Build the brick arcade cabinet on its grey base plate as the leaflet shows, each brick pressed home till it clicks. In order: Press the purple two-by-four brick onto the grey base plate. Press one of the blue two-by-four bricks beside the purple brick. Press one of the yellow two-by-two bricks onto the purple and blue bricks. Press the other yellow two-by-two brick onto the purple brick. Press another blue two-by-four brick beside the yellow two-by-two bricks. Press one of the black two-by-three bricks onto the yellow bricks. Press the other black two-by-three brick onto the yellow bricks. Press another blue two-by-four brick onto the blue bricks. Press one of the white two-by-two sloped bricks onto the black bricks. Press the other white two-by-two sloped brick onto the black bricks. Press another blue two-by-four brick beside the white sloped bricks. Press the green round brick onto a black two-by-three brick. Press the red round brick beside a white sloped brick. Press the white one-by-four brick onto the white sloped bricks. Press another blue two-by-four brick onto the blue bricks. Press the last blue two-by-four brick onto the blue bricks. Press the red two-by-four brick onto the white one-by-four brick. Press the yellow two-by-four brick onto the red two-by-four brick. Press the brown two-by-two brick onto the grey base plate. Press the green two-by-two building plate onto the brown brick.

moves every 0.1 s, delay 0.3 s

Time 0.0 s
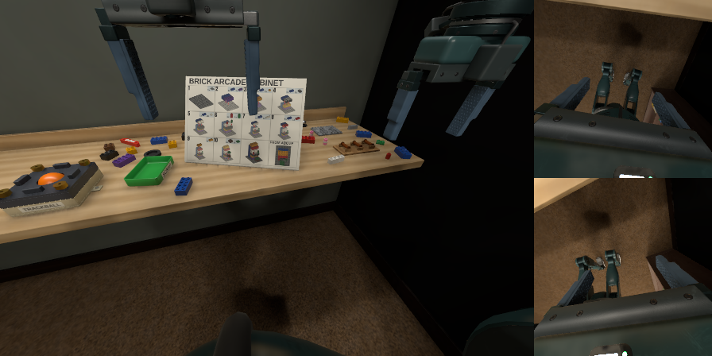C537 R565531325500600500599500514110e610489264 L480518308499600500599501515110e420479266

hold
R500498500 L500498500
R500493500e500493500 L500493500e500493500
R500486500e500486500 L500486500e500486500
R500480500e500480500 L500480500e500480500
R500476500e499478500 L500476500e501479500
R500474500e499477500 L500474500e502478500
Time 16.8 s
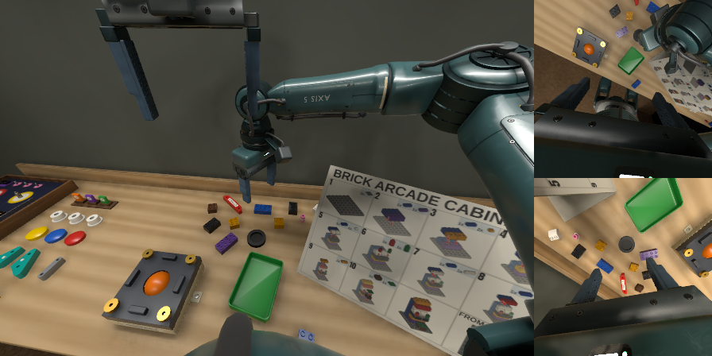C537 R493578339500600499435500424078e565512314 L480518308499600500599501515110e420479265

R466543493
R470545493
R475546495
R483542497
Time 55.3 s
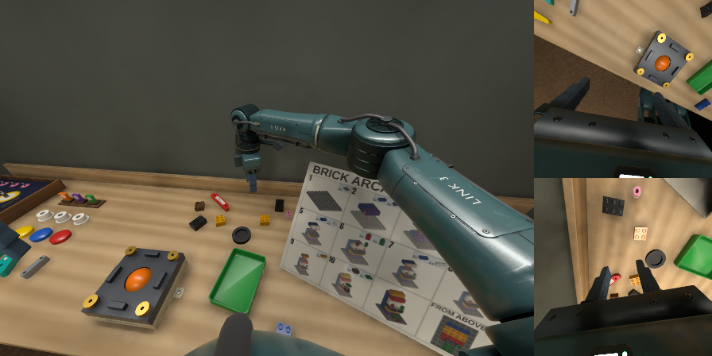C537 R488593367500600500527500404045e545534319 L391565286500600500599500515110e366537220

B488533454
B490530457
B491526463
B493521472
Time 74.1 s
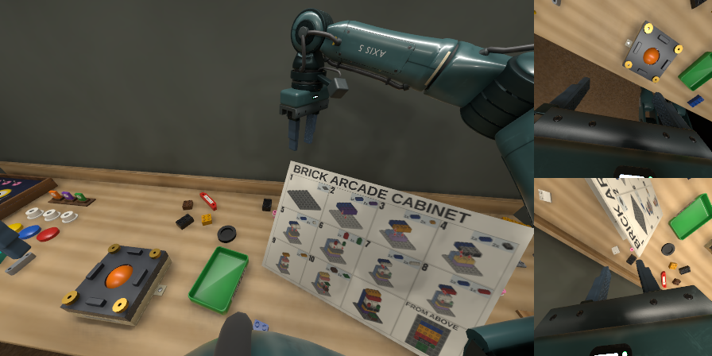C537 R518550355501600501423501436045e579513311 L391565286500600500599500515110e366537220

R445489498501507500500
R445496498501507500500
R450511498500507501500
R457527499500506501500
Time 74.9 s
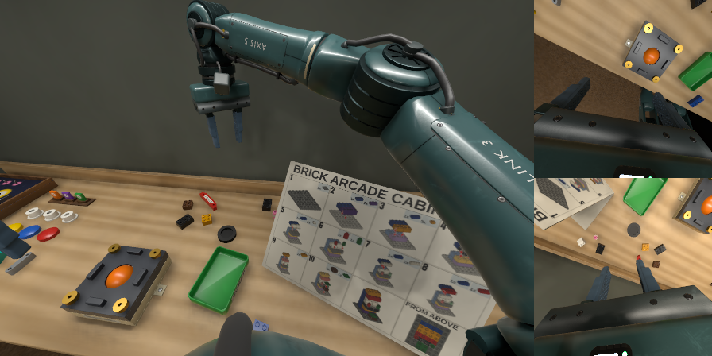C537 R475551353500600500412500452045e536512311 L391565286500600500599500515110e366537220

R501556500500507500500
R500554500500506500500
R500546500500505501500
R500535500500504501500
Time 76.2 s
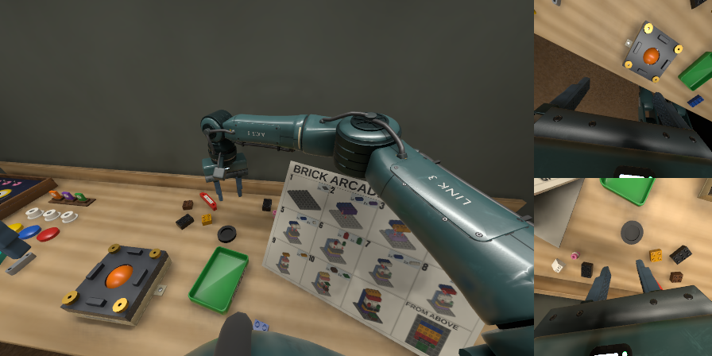C537 R473593353500600500405500468045e538532318 L391565286500600500599500515110e366537220

B509531501
B509532501
B508531500
B507528500
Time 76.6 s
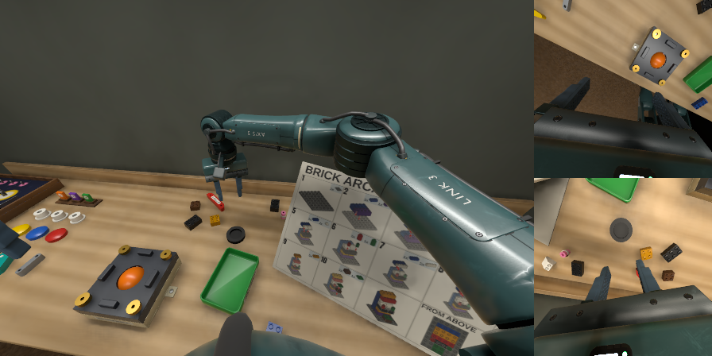C537 R473593353500600500405500468045e540532317 L391565286500600500599500515110e368537220

B506522500
B504514501
hold
hold
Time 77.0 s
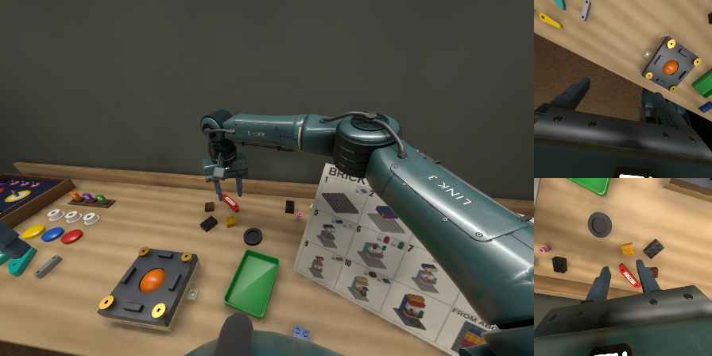C537 R473593353500600500405500468045e540532317 L391565286500600500599500515110e368537220

hold
hold
hold
hold
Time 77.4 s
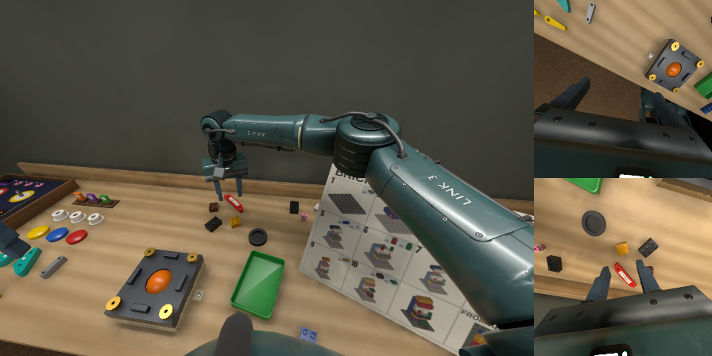C537 R473593353500600500405500468045e538532318 L391565286500600500599500515110e366537220

hold
R500514500
R500529501
R500541501
R500543501
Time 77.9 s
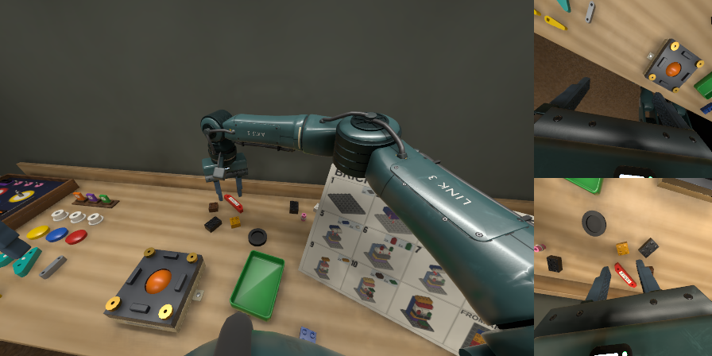C537 R473593353500600500405500468045e538532318 L391565286500600500599500515110e366537220

R500539501
R500531500
R500517500
hold
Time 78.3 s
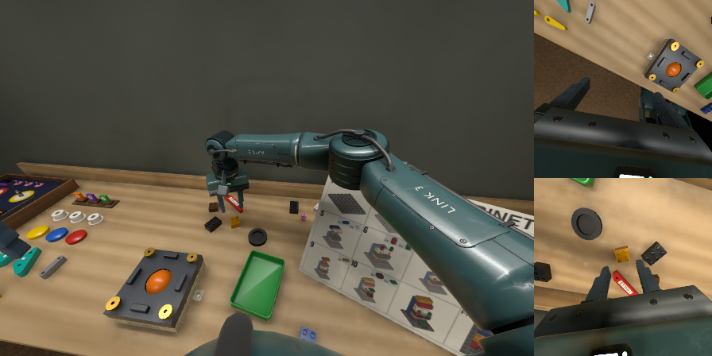C537 R473608353500600500405500468045e537540318 L391565286500600500599500515110e366537220

hold
hold
hold
hold
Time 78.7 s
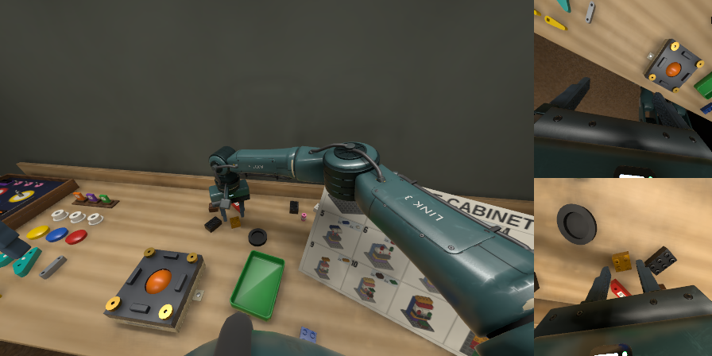C537 R473616353500600500405500468045e536545318 L391565286500600500599500515110e366537220

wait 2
R501508501500500500497
R502516501
R501518500
R500513500
R499507500
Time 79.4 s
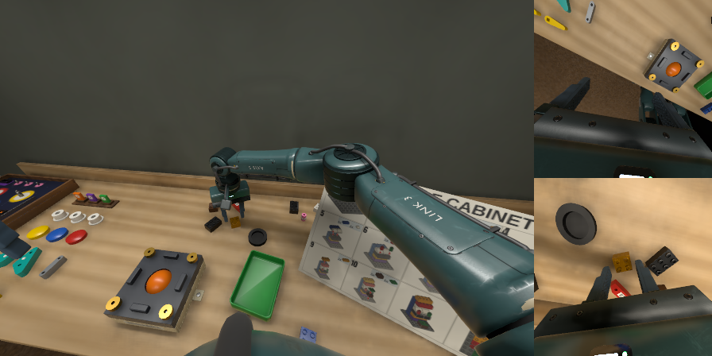C537 R473618354500600500405500468042e536545318 L391565286500600500599500515110e366537220

hold
hold
R500500500500500500478
hold
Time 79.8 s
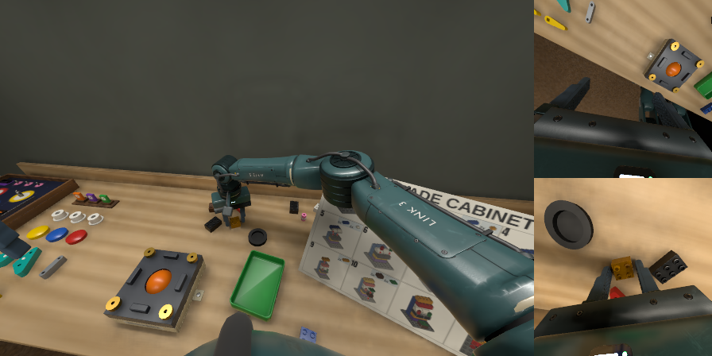C537 R473623354500600500405500468042e536549317 L391565286500600500599500515110e366537220

hold
hold
hold
hold
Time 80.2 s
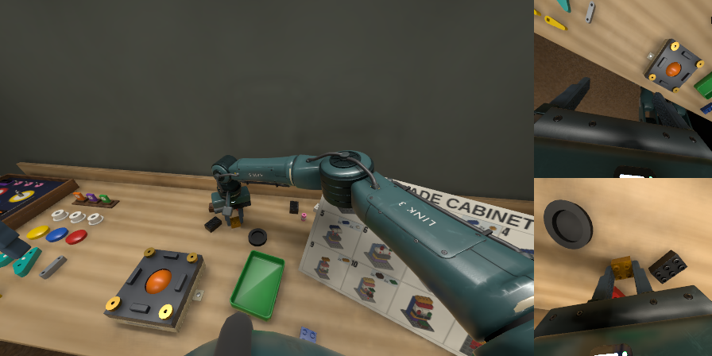C537 R473623354500600500405500468031e536549317 L391565286500600500599500515110e366537220

R500481500
R501462500500501500500
R501449500500502500500
R501445499500502500500
R500443500500502500500
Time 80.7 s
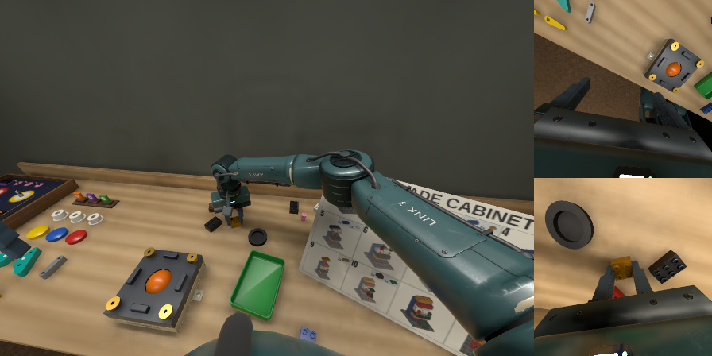C537 R473621353500600500405500468030e536547317 L391565286500600500599500515110e366537220

R500443500499503500500
R500442500499503500500
R500442500500503500500
R500444500500503499500
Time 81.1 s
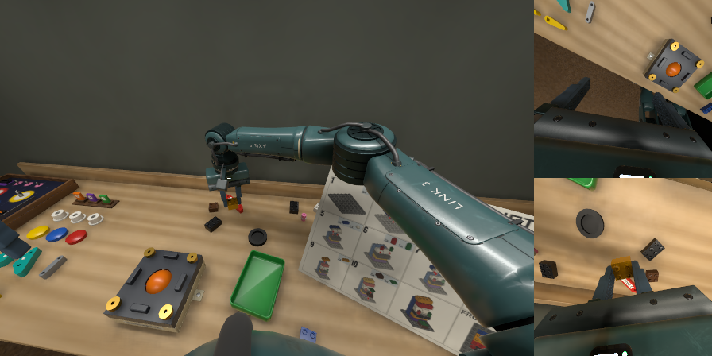C537 R473598354500600501404500471030e539535318 L391565286500600500599500515110e366537220

R500444500500503499500
R501443499500502500500
R504443499500502500500
R511446499500503500500
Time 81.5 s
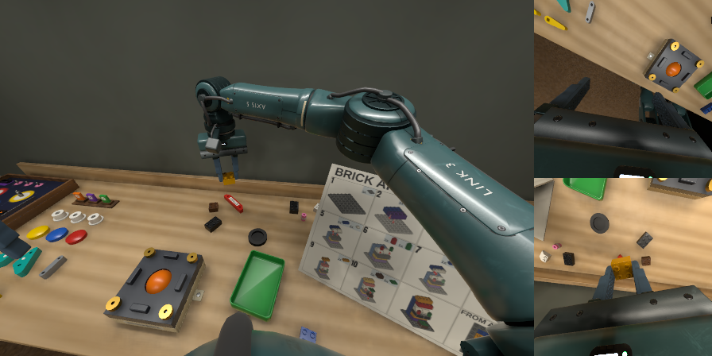C537 R473573354500600500403500475030e538523316 L391565286500600500599500515110e366537220

R521452498500503500500
R537464497500503500500
R549478495500503500500
R556493494
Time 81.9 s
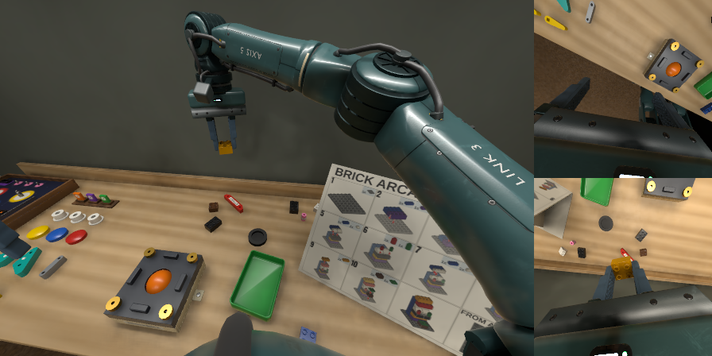C537 R475549353500600500402500479030e535512311 L391565286500600500599500515110e366537220

R557502494500502499500e561493498
R557507494499503499500e558493492
R557508494499503500500e556498490
R556508494499503500500
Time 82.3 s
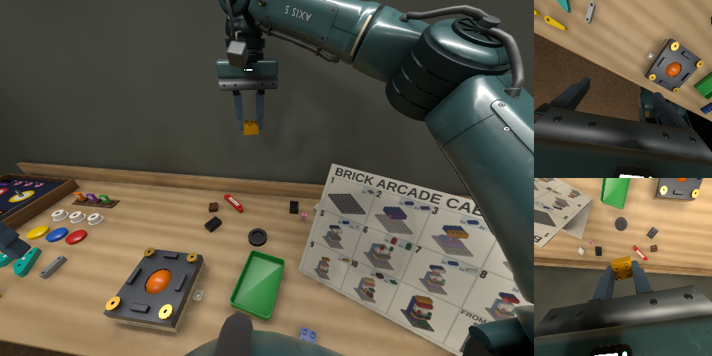C537 R494539352499600501402500482030e554507312 L391565286500600500599500515110e366537220

R557508494500503500500
R556508494500503500500
R556508495500503499500
R556508495499503499500
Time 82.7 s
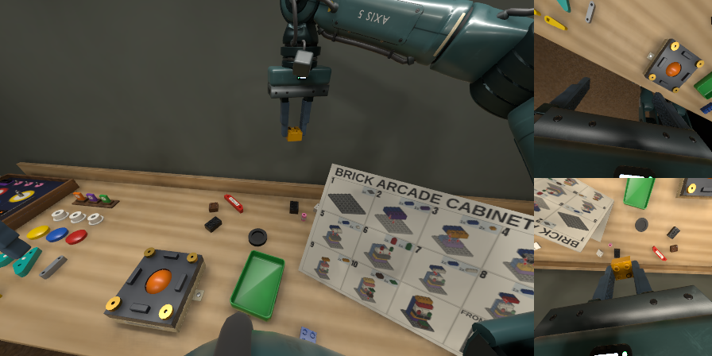C537 R518542349500600500401500487030e578506308 L391565286500600500599500515110e366537220

R556508494
R557508494500502500500
R557508494500503500500e535513473
R557507494500503500500
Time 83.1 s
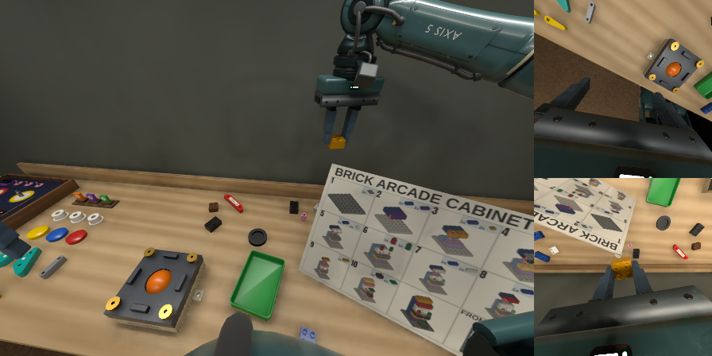C537 R542545347500600500400500491030e598511301 L391565286500600500599500515110e366537220

R556507494500503499500
R556508495500503499500
R556508495500503500500
R556508494500503500500
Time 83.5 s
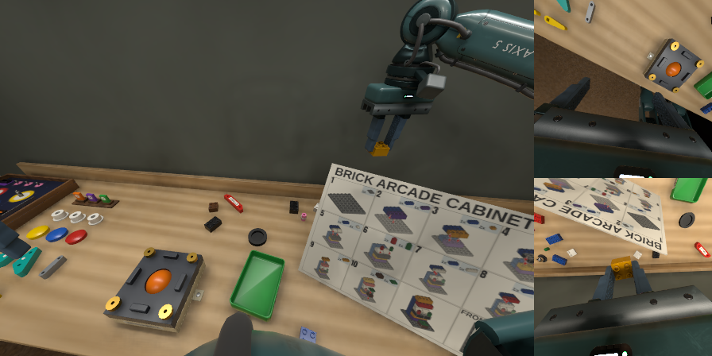C537 R566549344499600500400499494030e613517291 L391565286500600500599500515110e366537220

R557507494
R557507494500502499500
R556508495500503500500
R556508495500503500500
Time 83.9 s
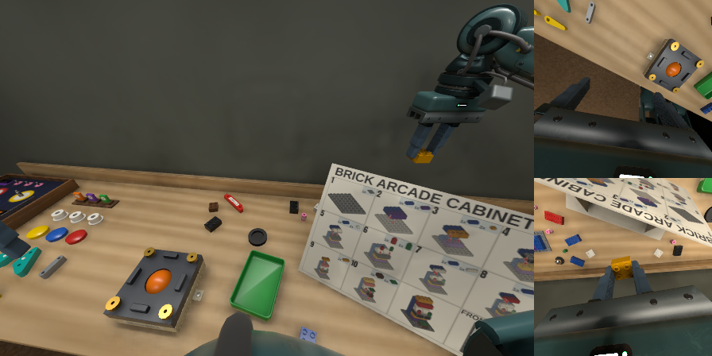C537 R590552342499600500400499499030e623525280 L391565286500600500599500515110e366537220

R556508495500503499500
R557508494500503499500
R557507494500503500500e504503491
R556507495500503500500e502499495
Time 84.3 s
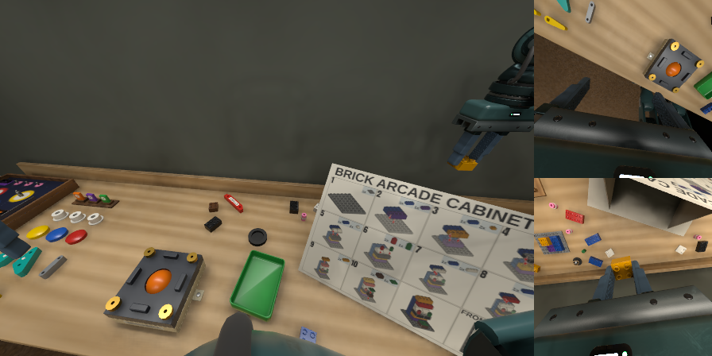C537 R614555340499600500400499502030e628531272 L391565286500600500599500515110e366537220

R556509495500503499500
R555513496500502499500
R552519496500502499500
R545530497500503499500
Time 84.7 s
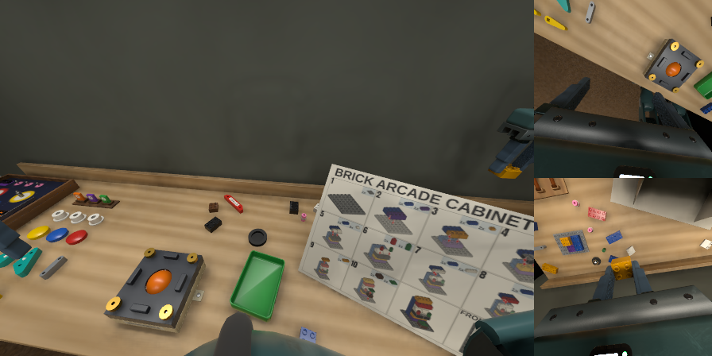C537 R638559337499600500400499507030e629533269 L391565286500600500599500515110e366537220

R536540498501503499500
R525548500501503500500
R514552500
R506546501500502500500
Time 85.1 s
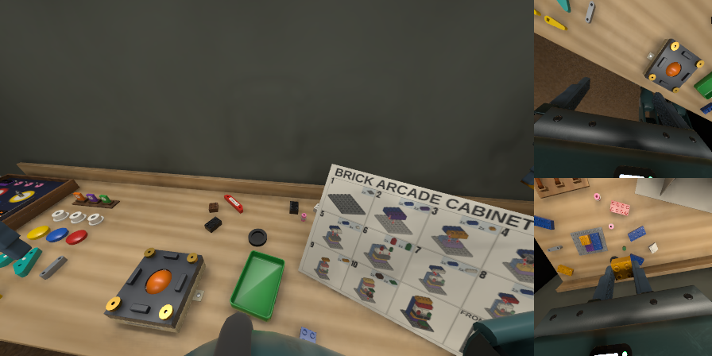C537 R660568335500600499401500510030e629533270 L391565286500600500599500515110e366537220

R501535501
R499520501
hold
hold
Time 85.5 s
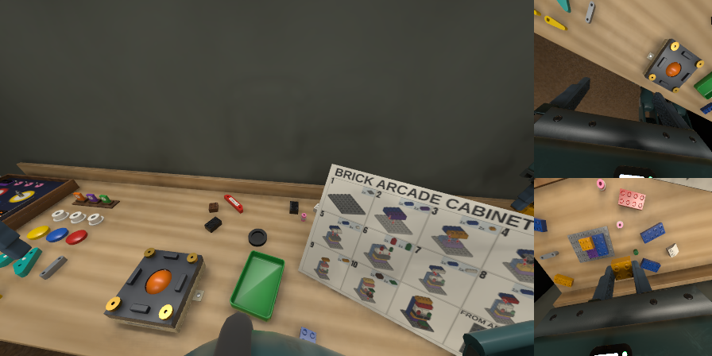C537 R668588334500600500401500514030e629538270 L391565286500600500599500515110e366537220

hold
R500499500500501500500 B499498500
B498492500
B496484500
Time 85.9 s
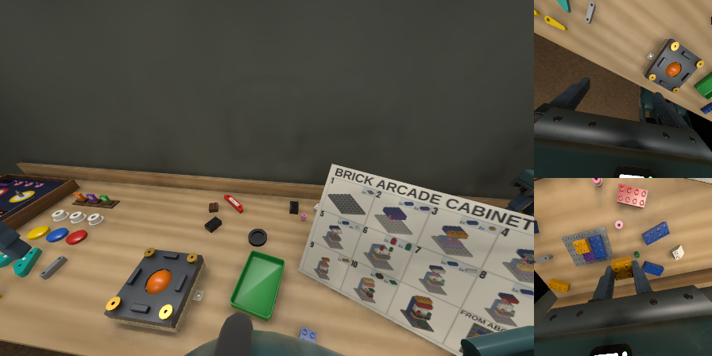C537 R667593334500600500401500514030e630539270 L391565286500600500599500515110e366537220

B494476499
B492471499
B491469499
B491468499
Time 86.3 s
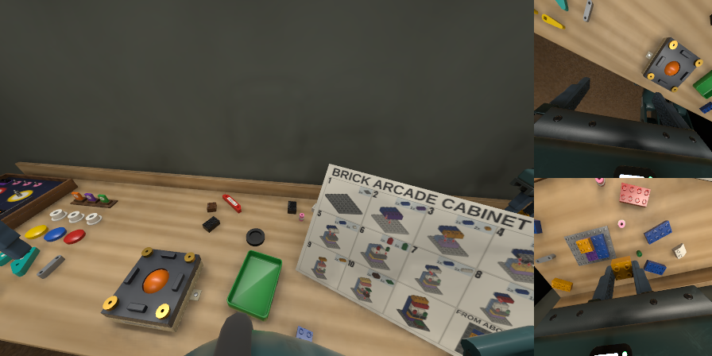C537 R668592334500600500401500515030e630539270 L391566286500600500599500515110e367537220

B492471499
B494476500
B496483500
B498491500
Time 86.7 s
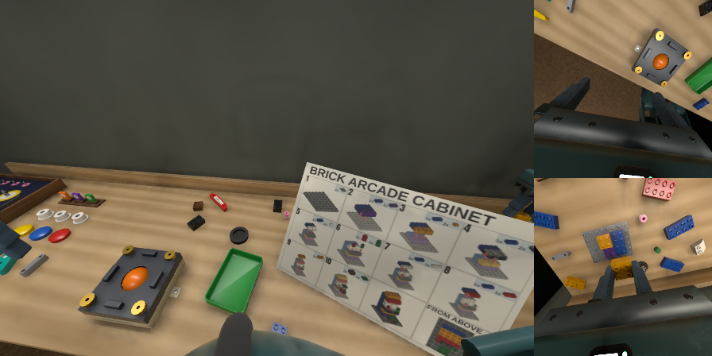C537 R668593334500600500401500515030e630539270 L391565286500600500599500515110e366537220

hold
R499500500
hold
hold
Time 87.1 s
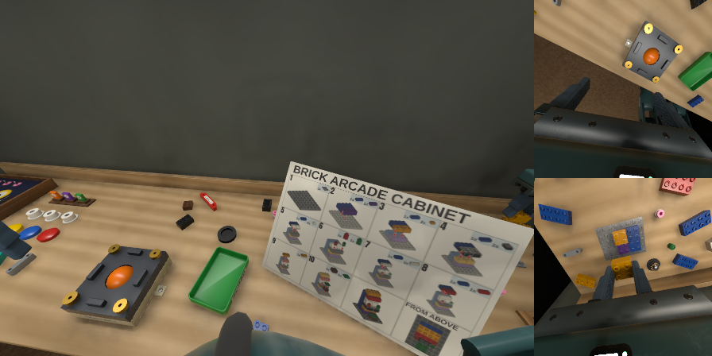C537 R667593334500600500401500515030e629539270 L391565286500600500599500515110e366537220

hold
hold
hold
R500511500
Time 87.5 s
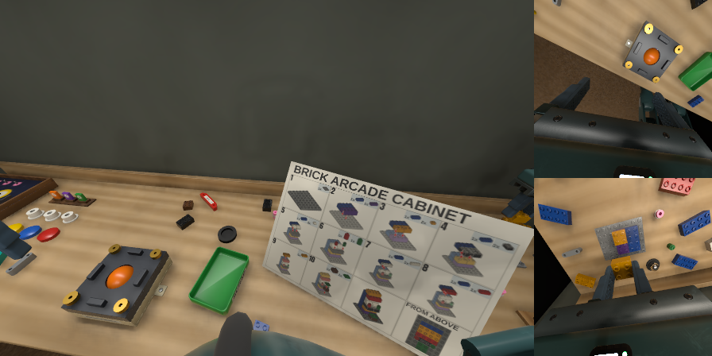C537 R667593334500600500401500515030e630539270 L391565286500600500599500515110e366537220

R500522500
R500530500
R499531501
R499528501
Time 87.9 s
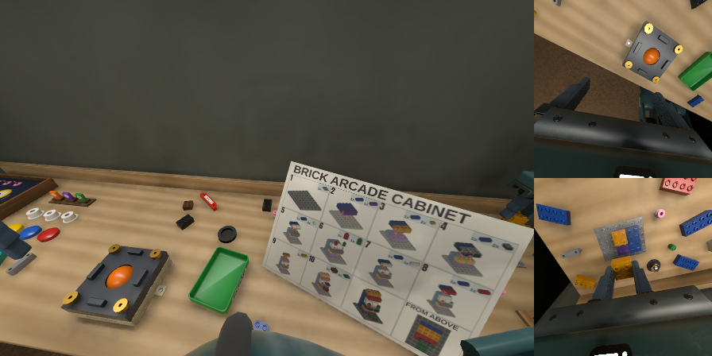C537 R667596334500600500401500515030e630539270 L391565286500600500599500515110e366537220

R500523500
R500513500
hold
hold
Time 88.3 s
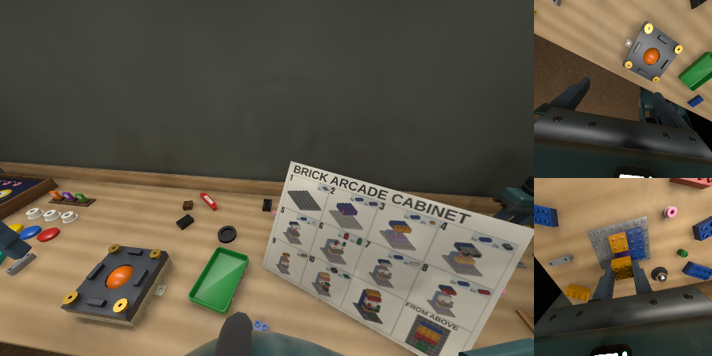C537 R667608334500600500401500515030e629542271 L391565286500600500599500515110e366537220

hold
hold
R500505499
R500510499
R500512498
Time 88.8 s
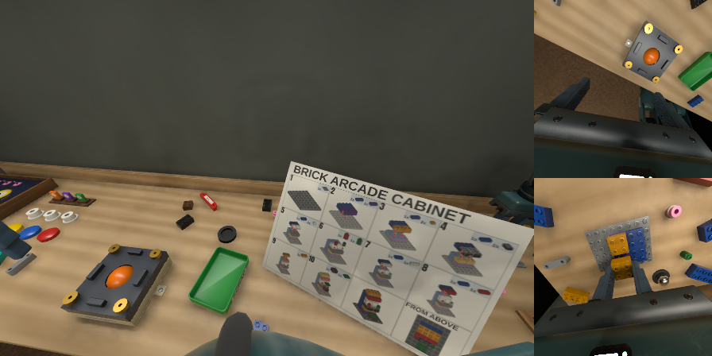C537 R667610334500600500401500515030e629542271 L391565286500600500599500515110e366537220

R499511498
R499509499
R500507499
R500508500
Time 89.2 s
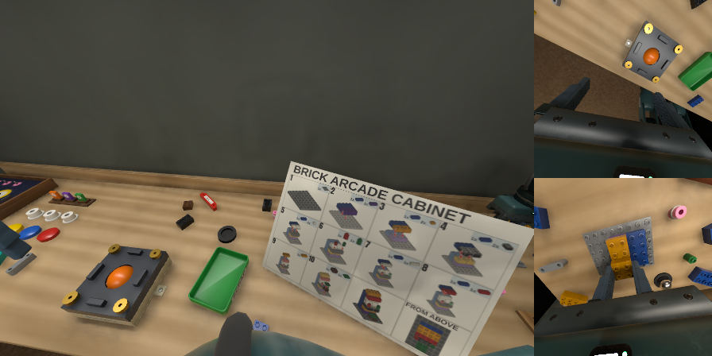C537 R667614334500600500401500515030e629543271 L391565286500600500599500515110e366537220

R500509500
R500511500
R500511500
R500512500
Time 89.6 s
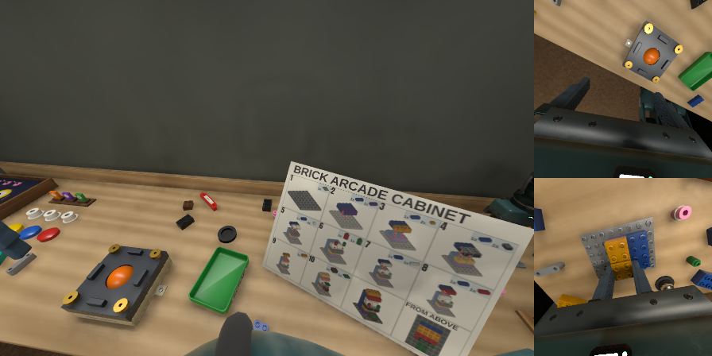C537 R667616334501600500401501515030e629544272 L391565286500600500599500515110e367537221

R500511500
R500507500
R500503500
R500502500
hold
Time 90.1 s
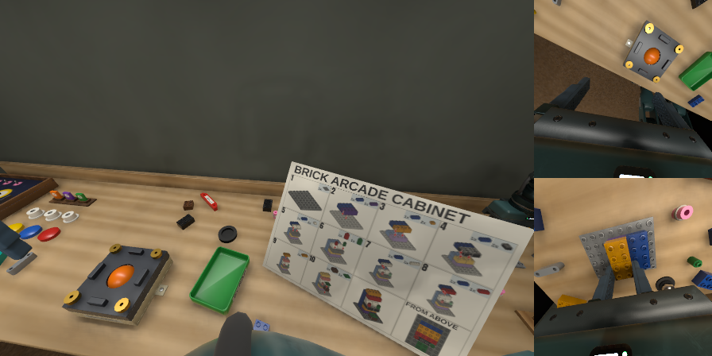C537 R668617334501600500401501515030e629544273 L392566286500600500599500515110e367537221

hold
R500502500500500501510
R500502500500500501509
hold
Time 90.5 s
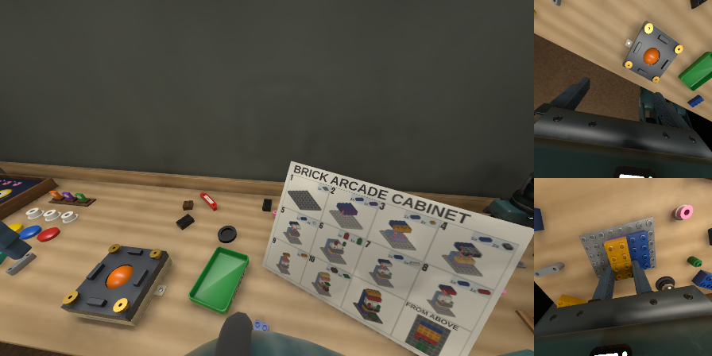C537 R667617334501600500401501515030e629544272 L391565286500600500599500515110e366537220

hold
hold
hold
hold
hold
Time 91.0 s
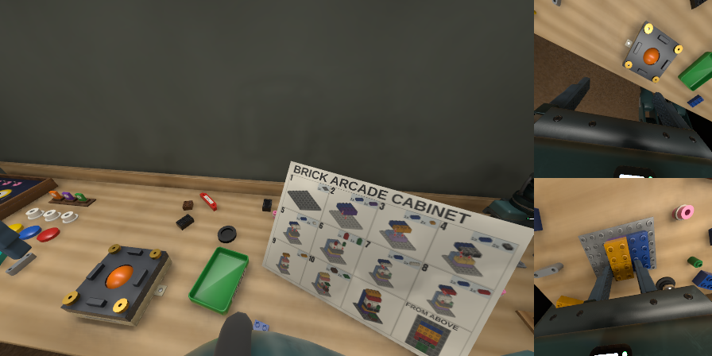C537 R667617334500600500401500515039e629544272 L391565286500600500599500515110e366537220

hold
hold
R499500500
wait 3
R498483500500499500504
R492467500500497500517
R475465502500494499500
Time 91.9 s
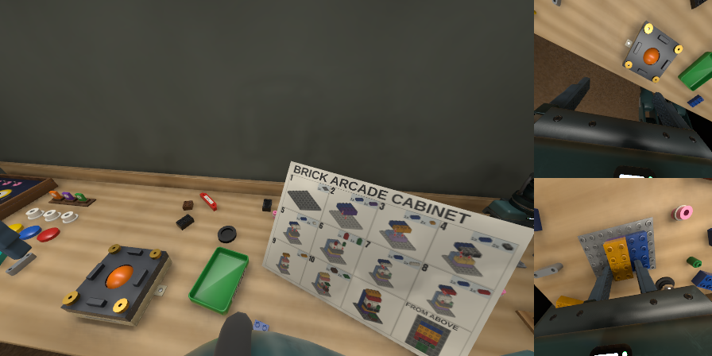C537 R667617334500600500401500515039e629544272 L391565286500600500599500515110e366537220

R457475503499492499521
R446486504499491500500
R443494504500492500513
R443500504500492500500
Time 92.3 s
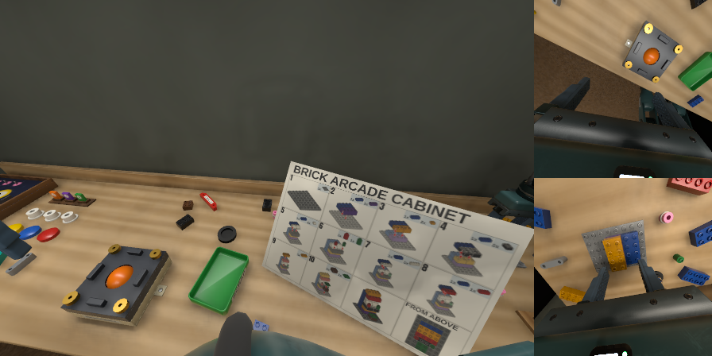C537 R662607334500600500401500511056e631542267 L391565286500600500599500515110e366537220

R443504504500491501500
R445513505500491501500
R451522504500492501500
R466529502499493501500
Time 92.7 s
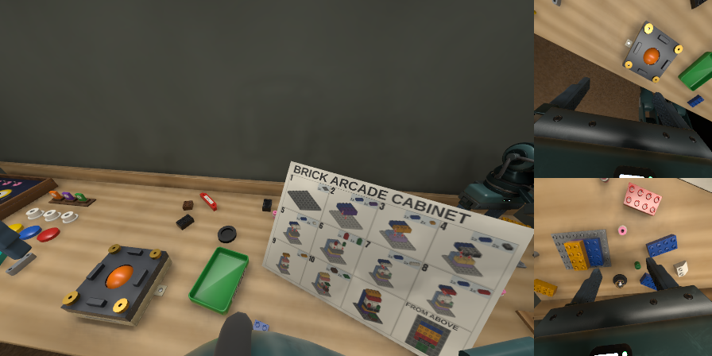C537 R639603336501600500400501499078e632542262 L391565286500600500599500515110e366537220

R481530501499494501500
R493519501
R498507500
hold
